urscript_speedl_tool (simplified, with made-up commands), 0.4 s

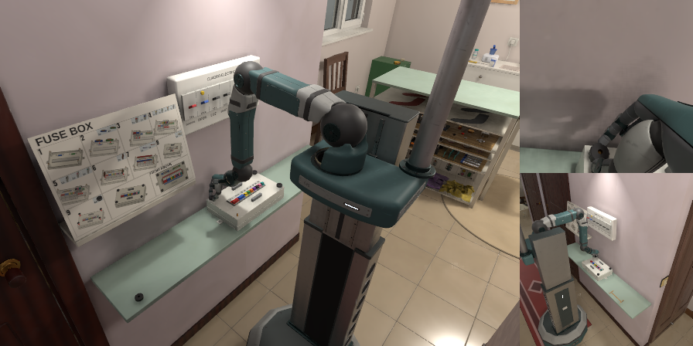R -177 855 1093, -36 93 -9, -38 -6 92, 7, tips 11 32 123, 17 63 126, 7 45 62. Base. Camera 936, 1 56 83, 100 -3 0

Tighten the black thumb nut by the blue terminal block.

speedl(in_tool([-0.001, -0.003, 0.002, -0.13, 0.33, 0.31]), a=5)
rq_move(255)
set_thumb([0.002, 0.002, 0.000])
set_index([0.000, 0.000, 0.000])
set_middle([0.000, 0.000, 0.000])
set_base([0.000, 0.000, 0.000])
